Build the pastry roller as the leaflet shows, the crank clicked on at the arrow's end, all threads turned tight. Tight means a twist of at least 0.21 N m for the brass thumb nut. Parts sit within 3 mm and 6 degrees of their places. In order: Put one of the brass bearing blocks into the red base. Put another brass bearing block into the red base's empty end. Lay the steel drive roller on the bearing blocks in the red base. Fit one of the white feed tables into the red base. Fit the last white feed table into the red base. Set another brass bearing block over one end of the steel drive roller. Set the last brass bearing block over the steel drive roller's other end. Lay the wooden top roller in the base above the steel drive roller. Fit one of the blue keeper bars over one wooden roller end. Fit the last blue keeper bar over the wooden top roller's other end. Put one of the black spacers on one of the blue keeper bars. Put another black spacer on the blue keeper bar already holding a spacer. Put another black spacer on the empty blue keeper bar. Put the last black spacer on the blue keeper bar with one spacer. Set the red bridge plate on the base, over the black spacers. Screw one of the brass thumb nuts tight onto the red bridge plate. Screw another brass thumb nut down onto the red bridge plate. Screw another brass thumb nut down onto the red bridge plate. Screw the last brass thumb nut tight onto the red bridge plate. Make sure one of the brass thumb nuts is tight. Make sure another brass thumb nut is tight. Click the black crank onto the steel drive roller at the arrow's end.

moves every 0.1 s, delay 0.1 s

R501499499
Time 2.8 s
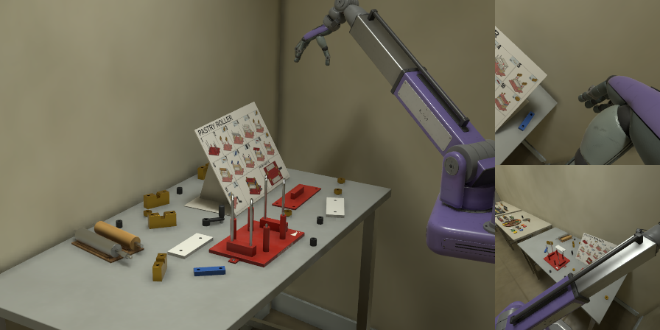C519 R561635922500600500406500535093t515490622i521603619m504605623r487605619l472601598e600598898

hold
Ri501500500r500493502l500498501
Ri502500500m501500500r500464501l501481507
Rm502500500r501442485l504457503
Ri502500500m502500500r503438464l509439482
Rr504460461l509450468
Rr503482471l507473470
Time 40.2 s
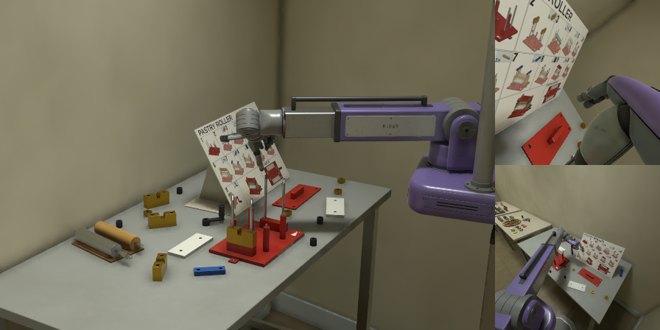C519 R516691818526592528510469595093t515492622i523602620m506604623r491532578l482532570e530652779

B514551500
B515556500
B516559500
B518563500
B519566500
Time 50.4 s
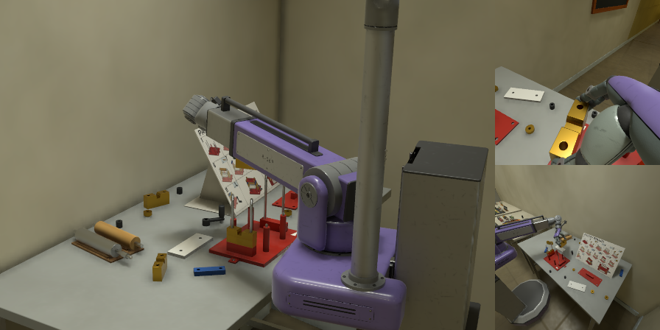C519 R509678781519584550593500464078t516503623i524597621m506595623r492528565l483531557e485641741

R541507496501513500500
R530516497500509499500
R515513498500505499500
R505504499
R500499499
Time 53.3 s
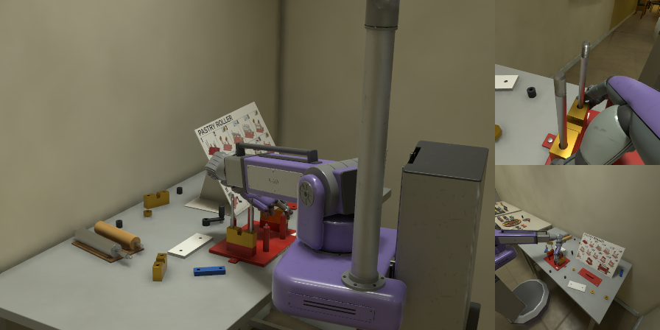C519 R525720779527582550587500451083t516501623i524600620m506598623r492529565l484531557e498675744

Rt500498500i500501500m500503500
Rt499495499i500502499m500507500r500500503l500499503
Rt499492499i500503499m500507500r499501507l499500505
Rm500504500r499501505l499501510
R500498498t499497499m501500500l499501509
R496487492m500498500r500501503l500500503
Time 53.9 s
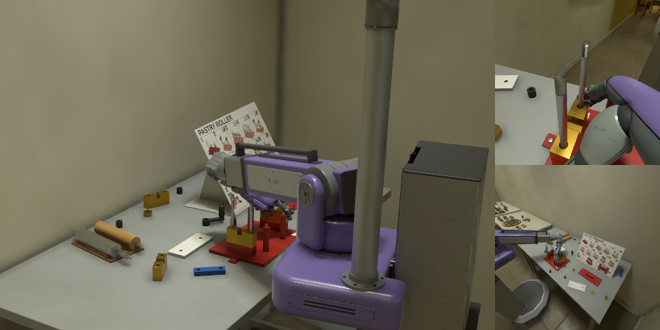C519 R525720779527582550587500451093t516493622i524603619m506605623r492530571l482531563e498675744

R492475485m500497500r500501503l500500505
R488468482500499500500r500501503
R485468481499497500500t500503500i500498500r499501505l500502505
R479468483498495500500t500507500i500495501m500496500
R473468485496493500500t500510500i500493502m500493500
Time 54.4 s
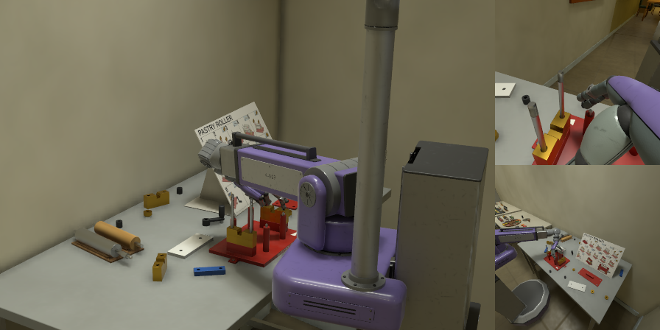C519 R519707771526583550589500454092t515495622i524602619m506602623r491531577l482532569e494666737

R467468487495490501500t500511500i500492502m500490500
R461470488494487501500t500511500i500490502m500489500
R455476488493485500500t500511500i500489502m500489500
R452483489492484500500i500489501m500489500
R450490489491483500500i500491501m500495500
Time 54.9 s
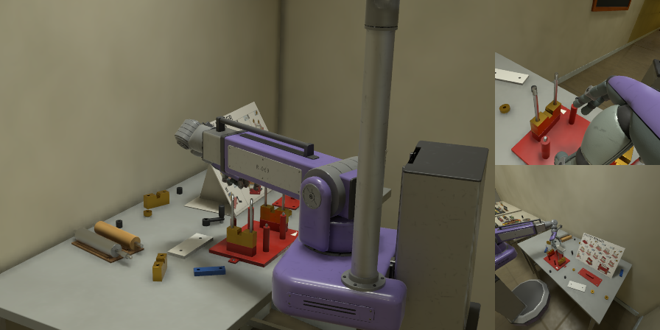C519 R499693764516588545596497473061t515511622i524588623m506587623r491531578l481533570e482652728

R449495488491483500500t500497500m500496500
R449501488491483500500t500497500
R448506488491483500500t500499500
R449511489491483500500t500502500
R449514489491483499500t500501500i500502500l501500500
